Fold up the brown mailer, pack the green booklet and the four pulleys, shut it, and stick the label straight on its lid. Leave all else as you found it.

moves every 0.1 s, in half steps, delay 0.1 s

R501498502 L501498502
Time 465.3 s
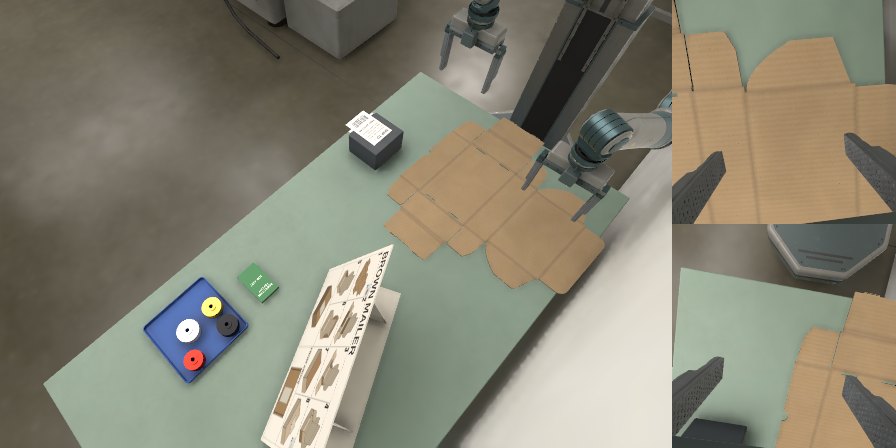C562 R578707473500600500574500432128e532636544 L626730387500600500574500432128e698692423

B500498501
B500494504
R501498502 B499489508
B498483511
B498476515
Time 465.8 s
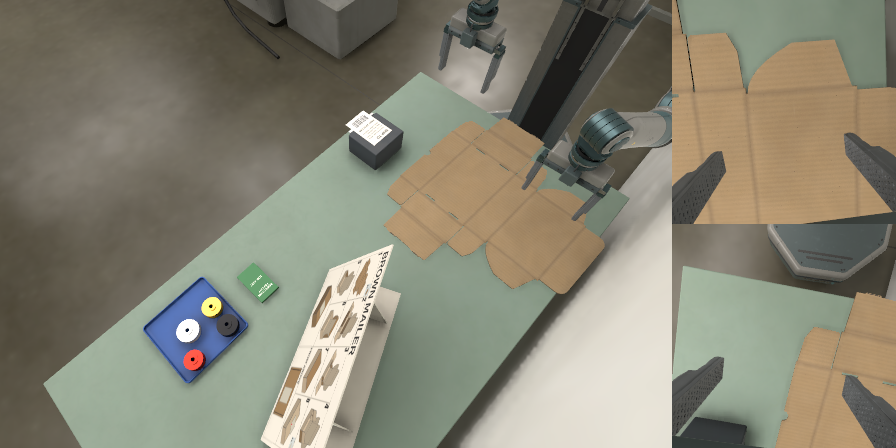C562 R577707474500600500575500434128e529636544 L627730388500600500575500434128e697691427

B498470519
B498465523
B497460526
B497455530
B497450533
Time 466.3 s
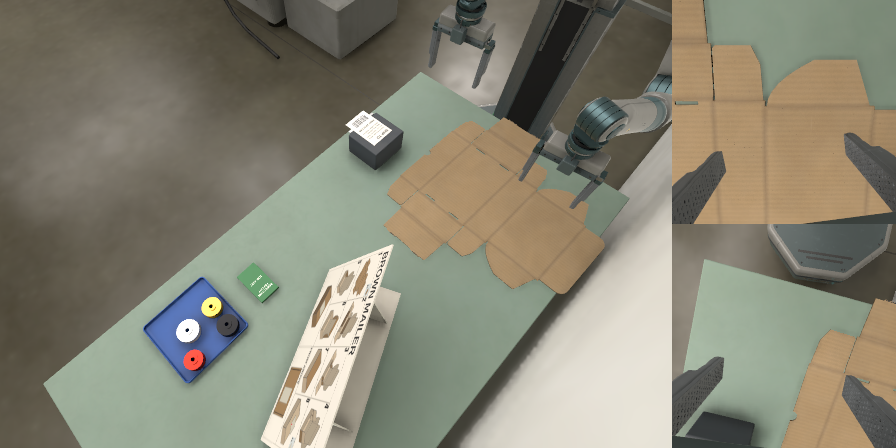C562 R570707478500600500580500441128e516636544 L627730397500600500581500441128e694692441

B497446536
B497441538
B497438541
B497434543
B497431545
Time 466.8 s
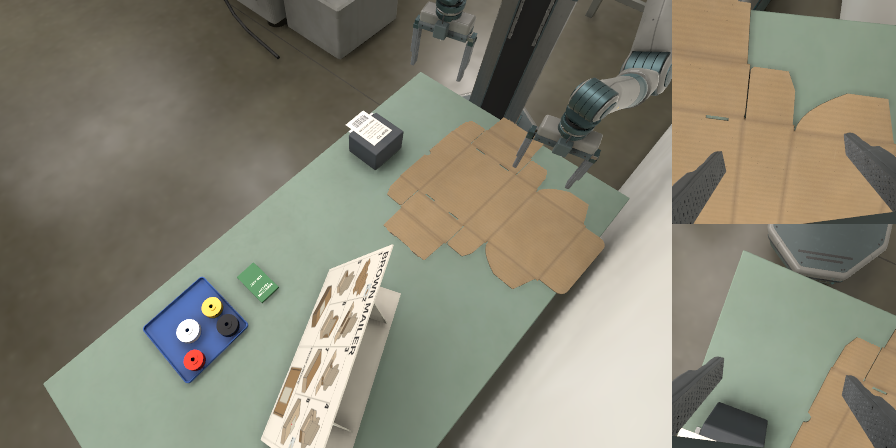C562 R557707483500600500588500453128e495636541 L626730411500600500588500453128e685691464

L501498502 B497429546
B497427548
B497425549
B497424550
B496423550
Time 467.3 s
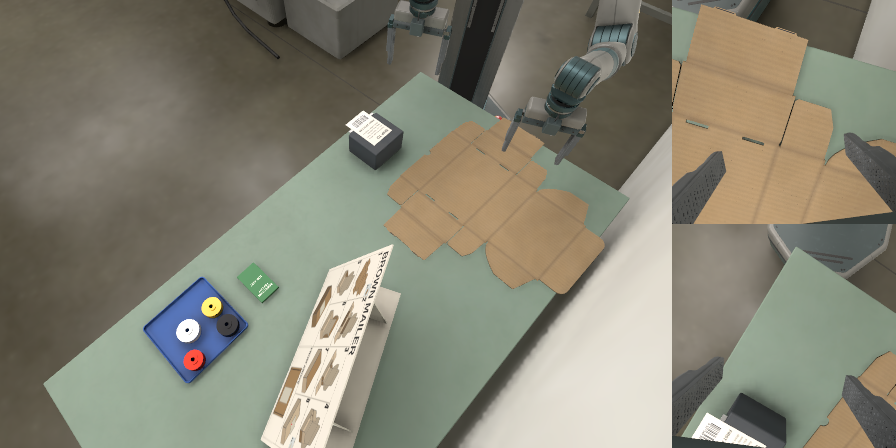C562 R543707487500600500594500467128e475636535 L621730426500600500594500467128e674691485

B496423551
B497423551
B497424550
B497425549
B497427548
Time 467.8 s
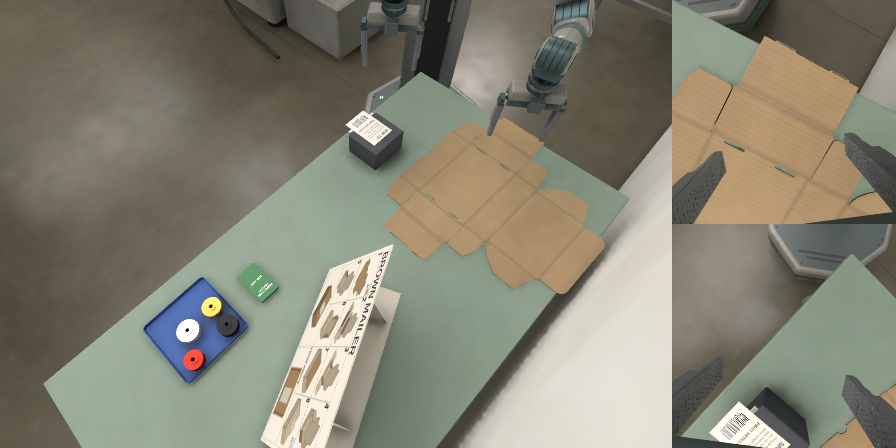C562 R524707488500600500599500487128e446636520 L613730445500600500599500487128e651691515

B497429546
B497432544
B497435543
B497438541
B497442538
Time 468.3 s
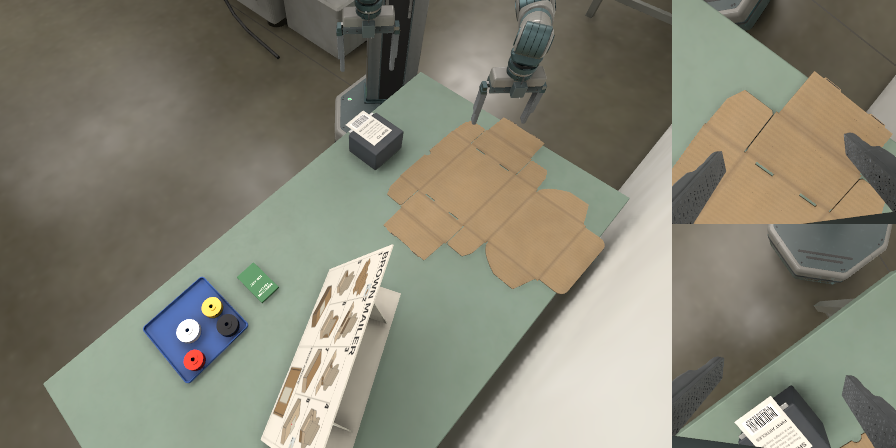C562 R509707486500600500600500503128e427636505 L604730457500600500600500503128e630691533

B497446535
B497450533
B497455530
B497461526
B498466522
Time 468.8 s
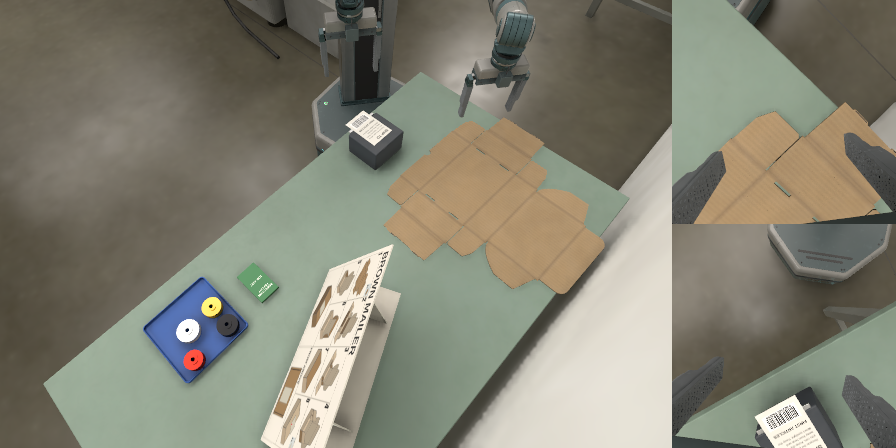C562 R498707483500600500599500514128e415636493 L596730466500600500599500514128e613692544

B498471519
B498477515
B499483511
B499489507
B500494504
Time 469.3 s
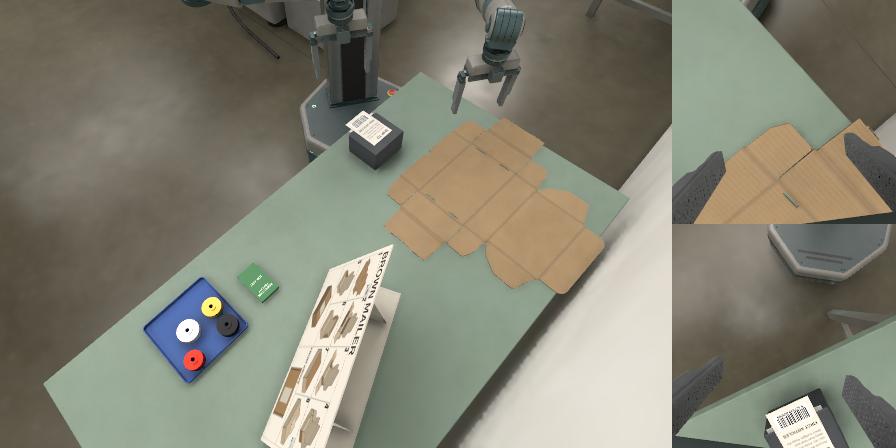C562 R494707482500600500598500519128e410636487 L592730469500600500598500519128e605692548

B504495505
B512490511
B522482520
B531473528
B540467535
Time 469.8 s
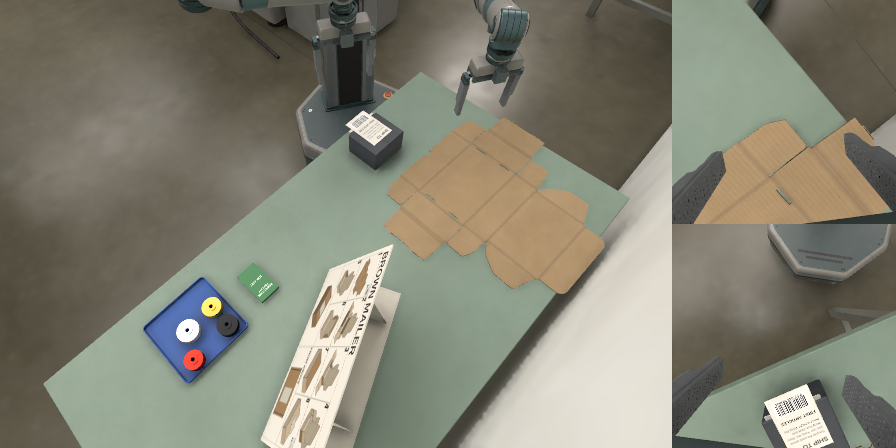C562 R496706475500600500597500523128e411636478 L595730467500600500597500523128e604691546

B546462540
B550459543
B551458545
B550460545
B546462542
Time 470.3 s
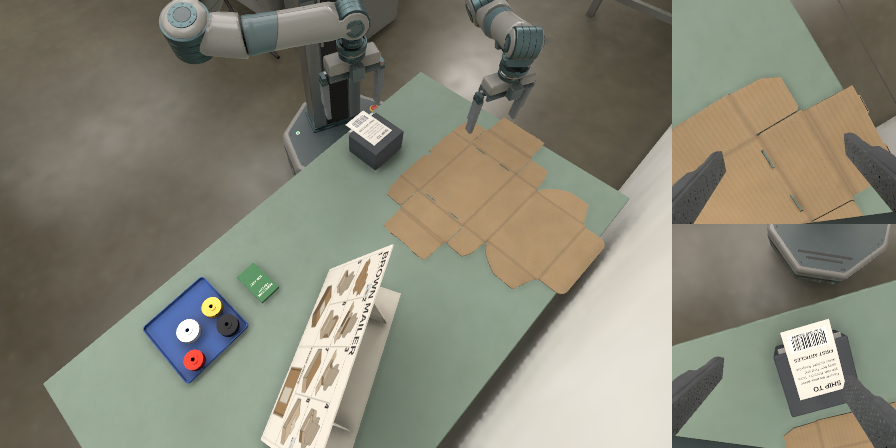C562 R502707445500600500593500538128e417636439 L601730452500600500593500538128e599691533

B541466536
B534472530
B525479522
B514487513
hold
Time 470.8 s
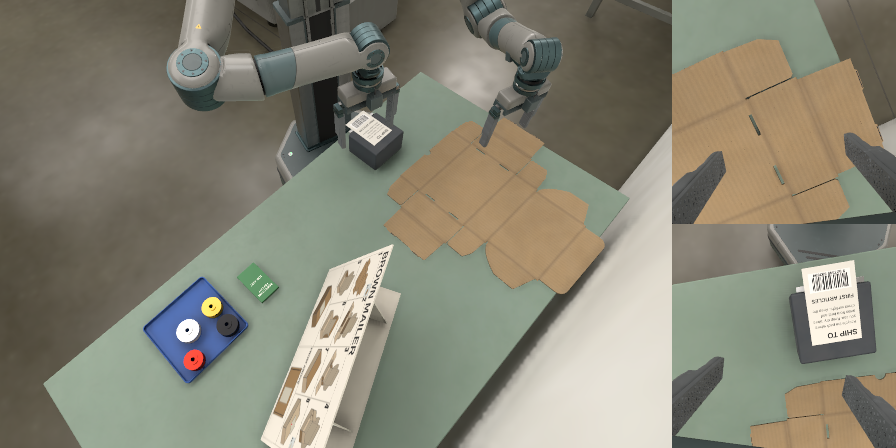C562 R510707424500600501588500548128e428636404 L608730442500600501588500548128e596692522

hold
hold
hold
hold
hold
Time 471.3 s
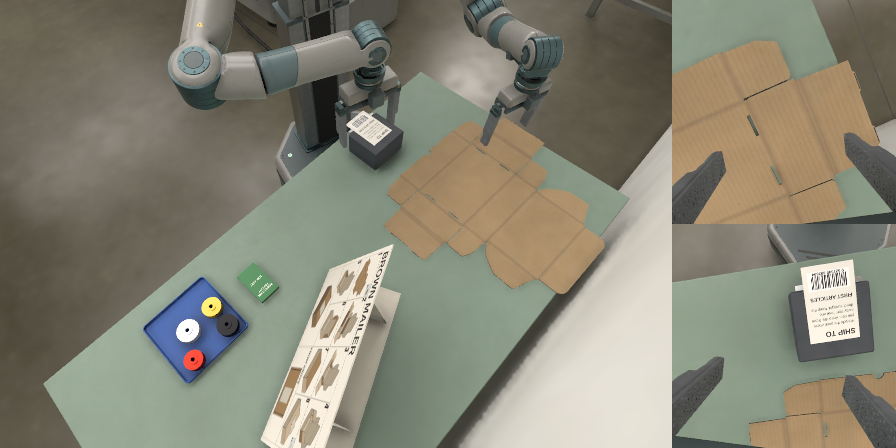C562 R510707425500600500588500548128e428636404 L608730443500600500588500548128e596691522

hold
hold
hold
hold
hold
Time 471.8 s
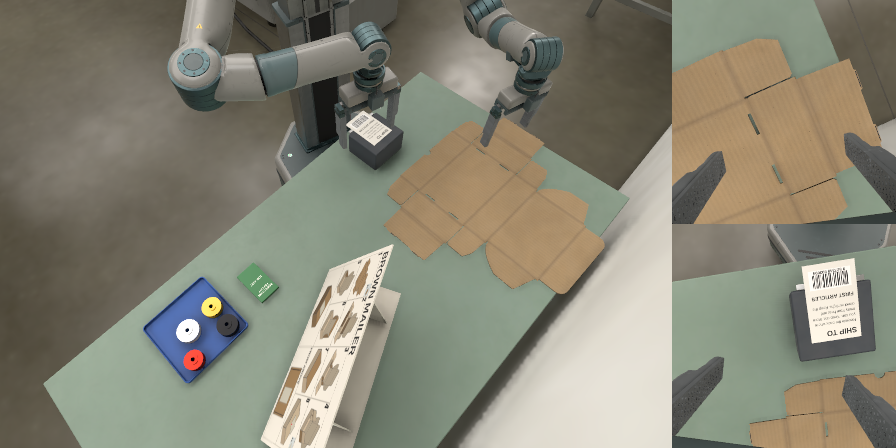C562 R510707425500600500588500548128e428636404 L608730443500600500588500548128e596692522

hold
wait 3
R502498507501502498500
R503498513505506497500
R506496521511510496500e498494499
R510494529515514494500e494492498
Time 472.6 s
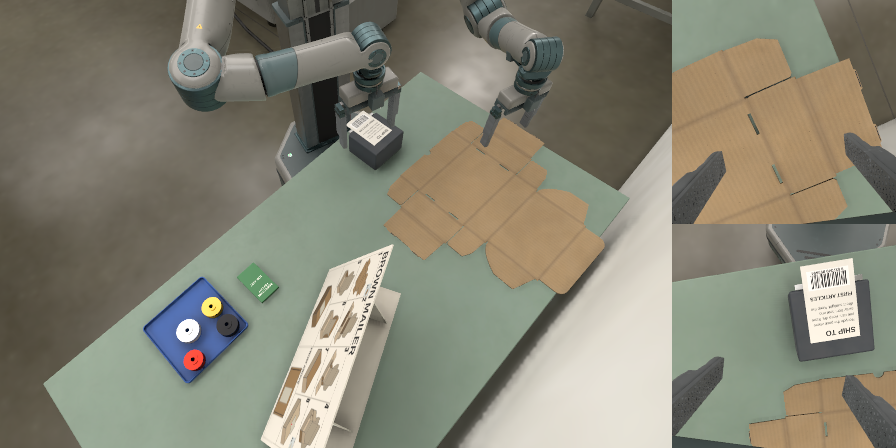C562 R510707426501600501588499547128e428636404 L608730443500600500588500548128e596692522

R514492537519520492500e498490499
R518488544523524491500e493492499
R522484552529530490500e493490499
R528478557535536490500e488488498
R533470564540542489500e488488498
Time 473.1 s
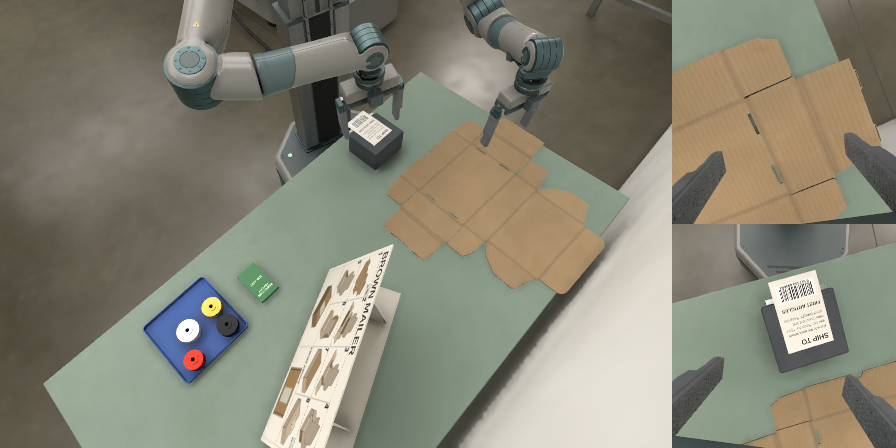C562 R514705434508598516594488531128e426634404 L608730443500600500588500548128e596691522

R539462566544546490500e484484497
R543452567549552491500e486486499
R552440566556558492500e483484499
R557426563560564493500e482486500
R566414555566570495500e477482499
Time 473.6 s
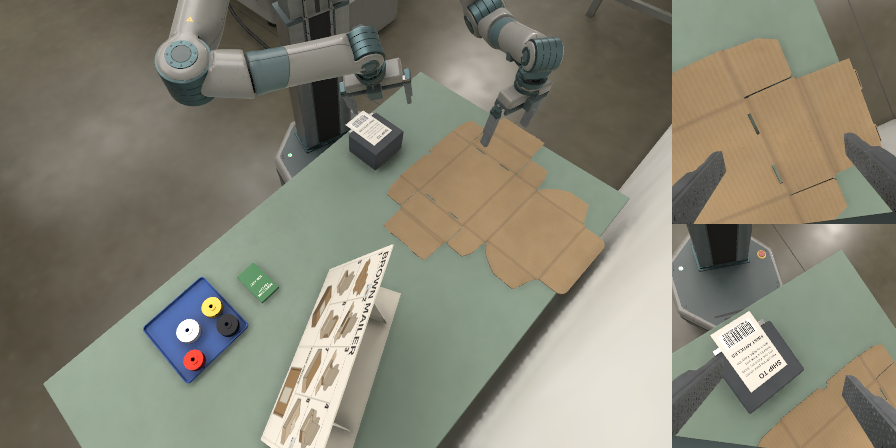C562 R521698445521590538598478497128e424631404 L608730443500600500588500548128e596692522

R571400543571574496500e479482501
R578390528577578498500e476482501
R583380509581582502500e472478500
R588372487587586504500e473480501
R589366462593590507500e475482502
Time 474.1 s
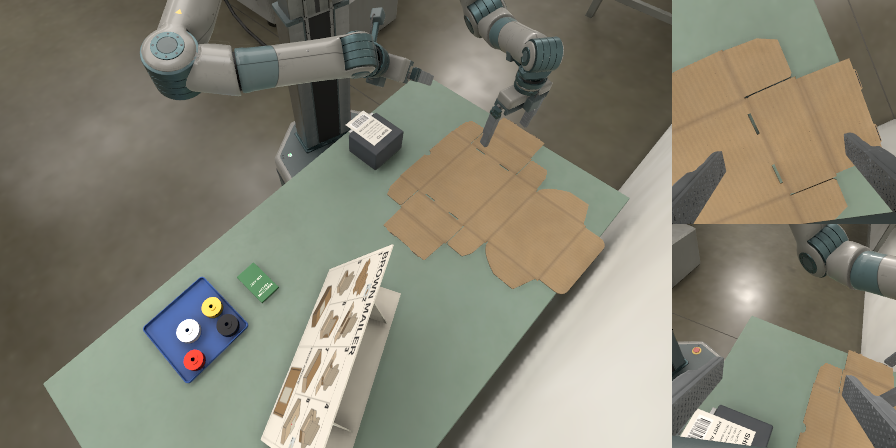C562 R537677453551562559577496437128e418625403 L608730443500600500588500548128e596692522

R588366437599590509500e475484502
R584370419603590510500e477484502
R582380407608586511500e486490501
R578398401609582512500e496490499
R574420403609576515500
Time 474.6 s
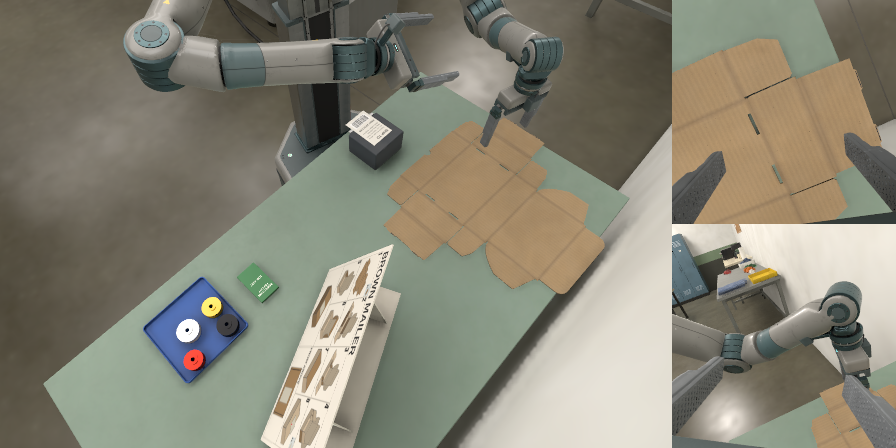C562 R553654441580531551533547418128e415621404 L608730443500600500588500548128e596692522

R572446409608570516500
R567470415608566519500
R562496419609564522500
R553520419608564526500
R542544423605564530500e546500494
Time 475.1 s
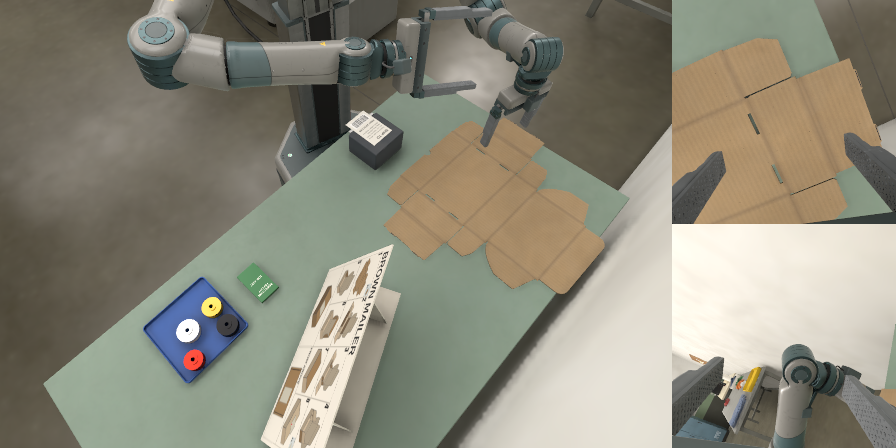C562 R567643423596514523493595469128e418620403 L608730443500600500588500548128e596692522

R531566427603564533500e543500494
R518586437599564534500e545504496
R504596444594564536500
R493596455590566538500
R482594462585564539500
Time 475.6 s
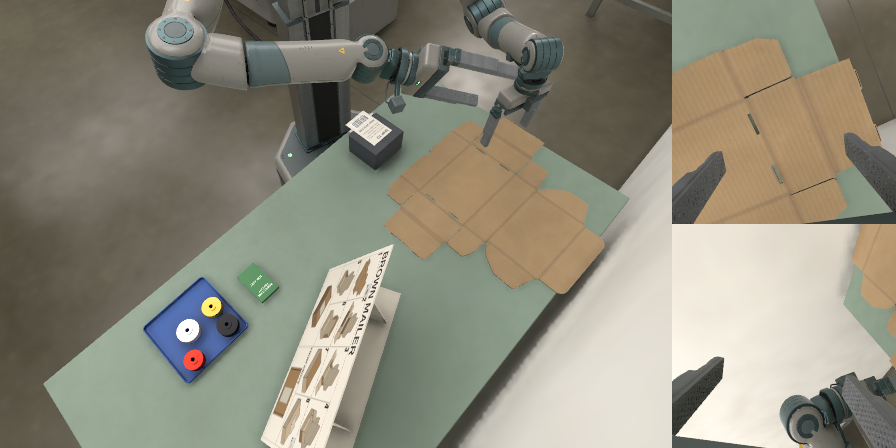C562 R573657407594532492476582552128e428619402 L608730443500600500588500548128e596691522

R472586474578564541500
R463578485572562541500
R456568497567560542500
R448564506562558541500
R442556514557556541500
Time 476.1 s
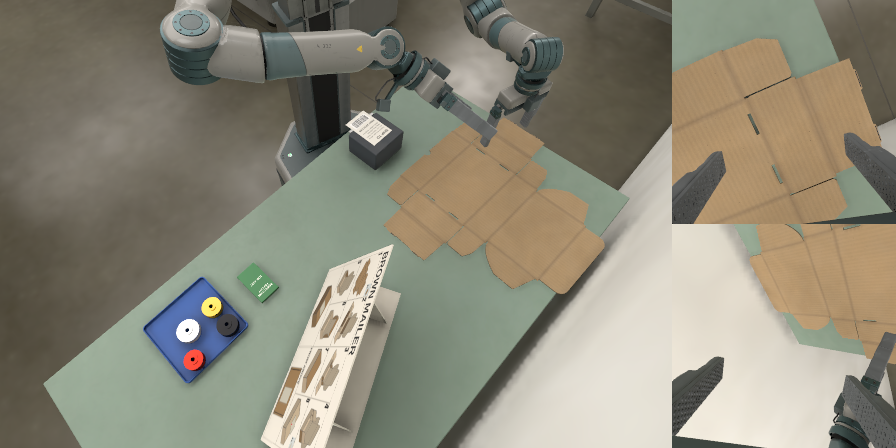C562 R567674402575564481492537592128e435614401 L608730443500600500588500548128e596691522

R435550519552554540500
R427542520548554542500
R420534515545554542500e526488500
R417528510542554540500
R414522504539552537500
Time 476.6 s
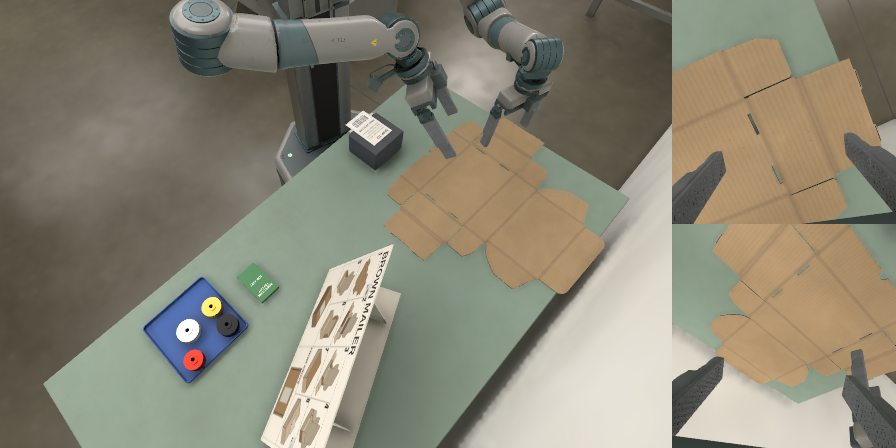C562 R556683404550585483520507598128e440611401 L608730443500600500588500548128e596692522

R415514503536550535500
R418506502533548535500e503498500
R423500502530544533500e503502500
R431496505527540530500e503506500
R438496506522534526500
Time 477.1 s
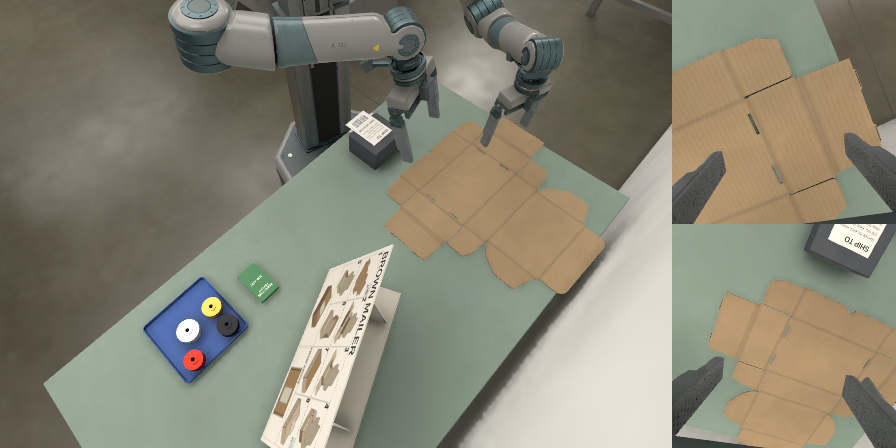C562 R538686405521598495555492583128e439610401 L608730443500600500588500548128e596692522

R448494506519530521500
R458492507516524518500
R466492506513518513500
R476492507508512509500
R485496506505506507500
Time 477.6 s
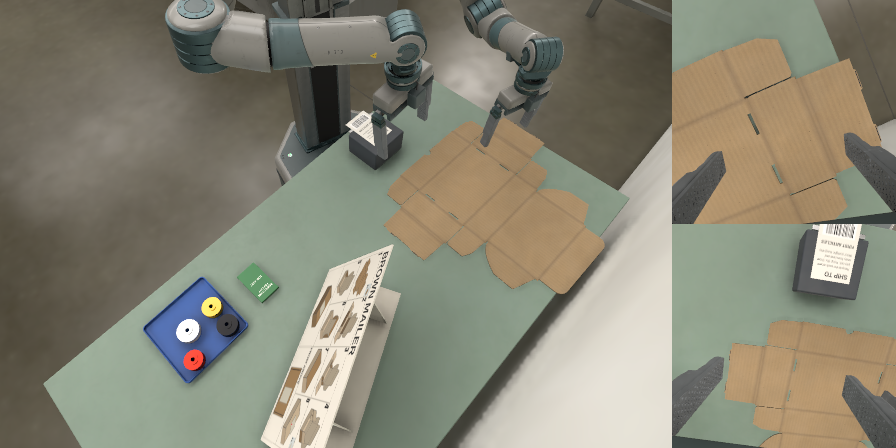C562 R529685406509600504570491571128e439610401 L608730443500600500588500548128e596692522

hold
hold
R499498502
hold
hold
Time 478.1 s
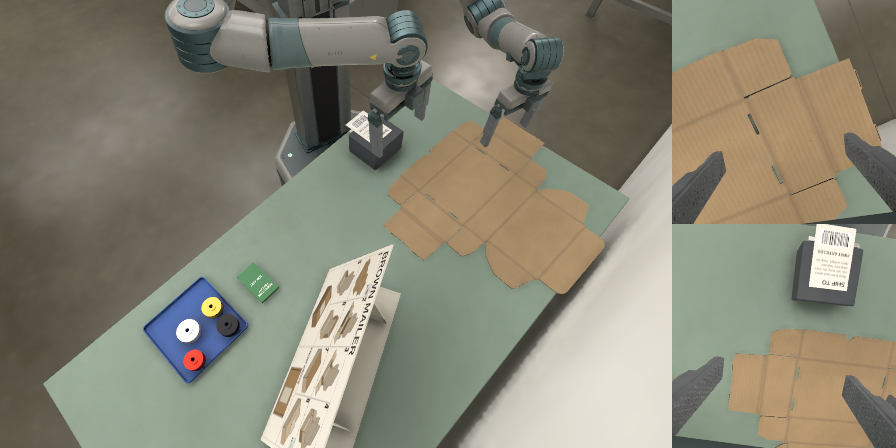C562 R527685406506600506572491569128e439609401 L608730443500600500588500548128e596692522

hold
hold
R499496504
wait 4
L500496500
R499498502 L501488493497500497500
L500474482493502496500e516482490
L498458467489502494500e527472486
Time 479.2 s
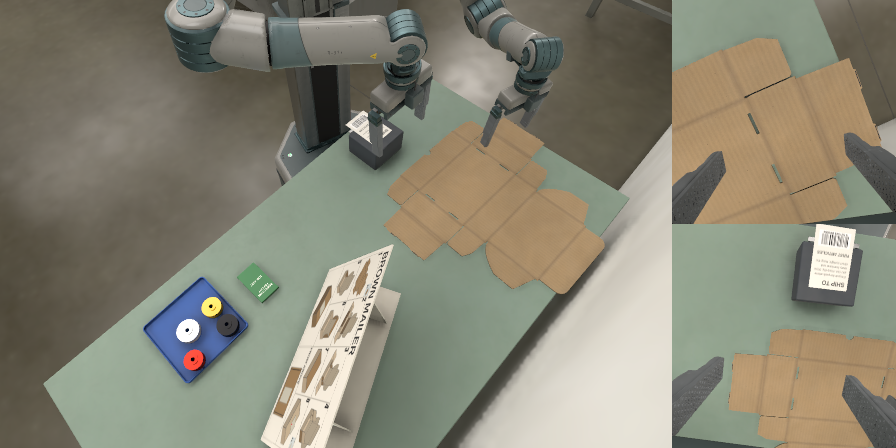C562 R527685406506600506572491569128e439609401 L608729442500600500588500548128e597691522

L497440456485504493500e540460483
L495424447481504492500e547450477
L490412443479506491500e557440477
L484400440476508491500e564428475
L478396445478508492500e570416478
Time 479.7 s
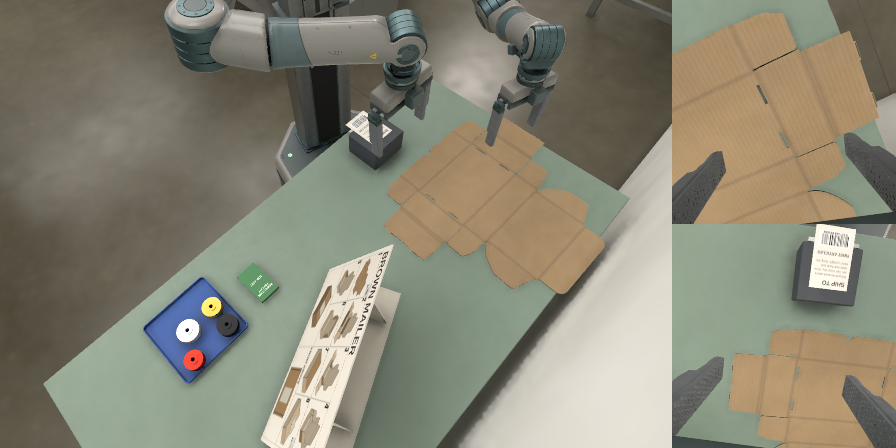C562 R527685406506600506572491569128e439609401 L607716433506599489589500546128e606681518

L470394452477508494500e575406481
L464396462480508496500e577396485
L460404480483506499500e579390492
L458412497486504501500e578384499
L458426517492502504500e576380508
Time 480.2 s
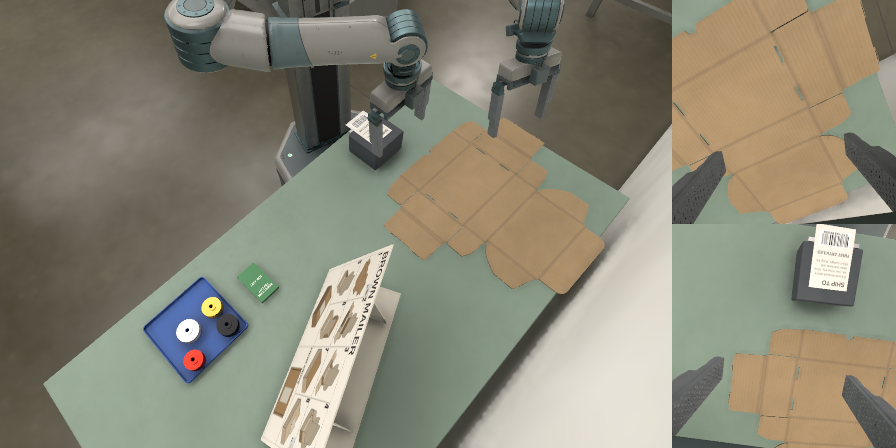C562 R527685406506600506572491569128e439609401 L601696424510596474591501541128e621661516

L461440535496500507500e573376516
L464454553502496510500e567376522
L470466571508492512500e563380531
L475476583511488515500e556384539
L482484594514484514500e550390543
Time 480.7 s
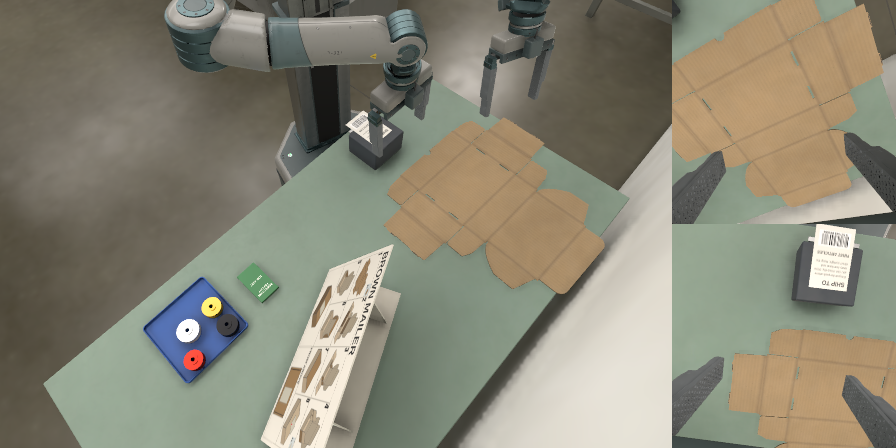C562 R527685406506600506572491569128e439609401 L594687430507596473591505542128e633642519

L487490601516480516500e542400547
L490494603519478515500e538410552
L491496602520476517500e530414548
L491498596519476515500e524426546
L493498587517476514500e518438541
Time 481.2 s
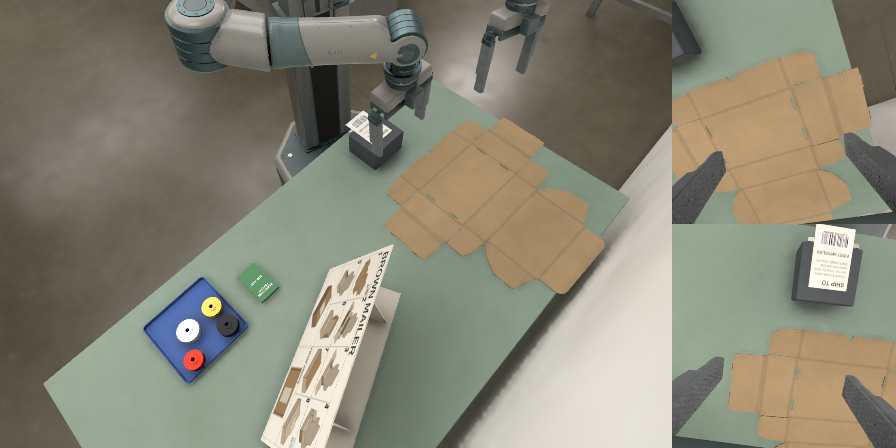C562 R528685406506600506572491569128e439609401 L592685451501599484583509556128e643619531

L493498577515478513500e515450538
L494498565514482511500e510462529
L495498550511486509500e508474525
L495498535508490506500e504482514
hold
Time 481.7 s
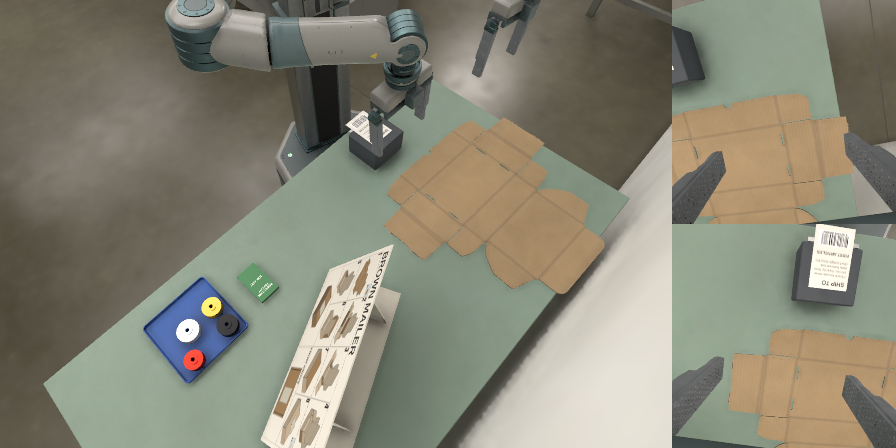C562 R528685406506600506572491569128e439609401 L591685464495600493574509567128e645611538

hold
hold
hold
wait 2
L496498505
hold
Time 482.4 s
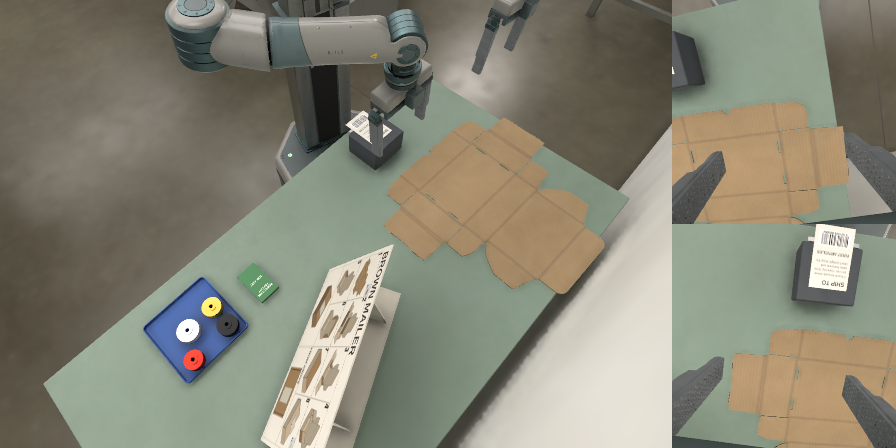C562 R528685406506600506572491569128e439609401 L591685466493600494572509569128e645610538

hold
hold
hold
R497504500e503514500 L497502500
R499514502e503526500 L497512500e499516494
R497530503e503540500 L497528500e499532494
